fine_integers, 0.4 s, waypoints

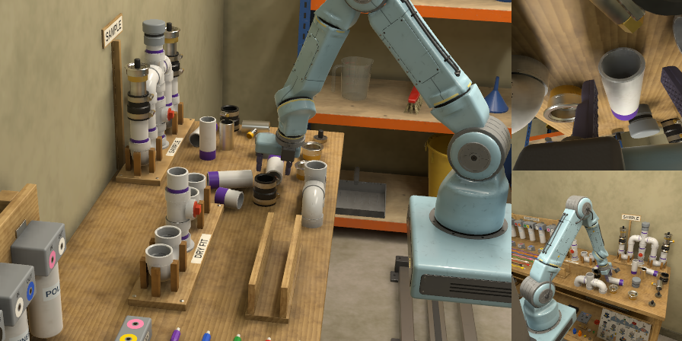R 478 -166 43, 10 -25 -96, 99 6 9, 58. Base. Camera 320 1687 903, 11 -90 -42, -99 -14 3
47759,-16636,4264,19877,20945,-1692,5776,0,0,0

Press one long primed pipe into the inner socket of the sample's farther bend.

48404,-17226,1963,19868,20938,-1687,5776,-3,7,0
